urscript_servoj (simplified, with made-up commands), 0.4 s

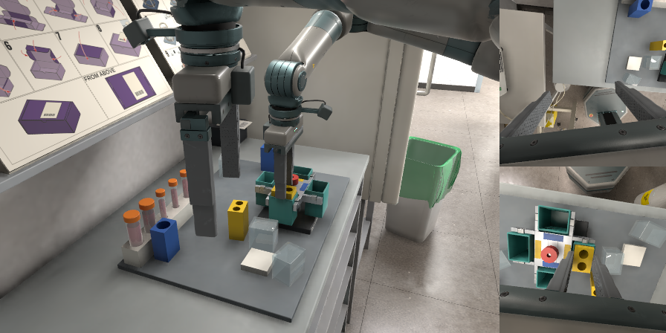R joints 107 34 -116 107 -82 71 82, 583 -175 1024, 0 -1 -100, 24 97 -1, 36. L joints 122 33 -112 90 -64 87 -129, 635 204 1231, 0 0 -100, 0 -100 0, 128. Torso joints 787. Base. Camera 523 620 1484, 15 -88 -45, -99 -16 -2
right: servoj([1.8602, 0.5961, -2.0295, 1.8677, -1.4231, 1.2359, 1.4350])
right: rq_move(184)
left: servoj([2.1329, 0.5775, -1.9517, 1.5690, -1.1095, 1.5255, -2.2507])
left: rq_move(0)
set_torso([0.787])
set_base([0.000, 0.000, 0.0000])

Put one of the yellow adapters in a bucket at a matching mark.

right: servoj([1.8606, 0.5958, -2.0292, 1.8671, -1.4220, 1.2365, 1.4348])
right: rq_move(156)
set_base([0.000, 0.000, -0.0003])
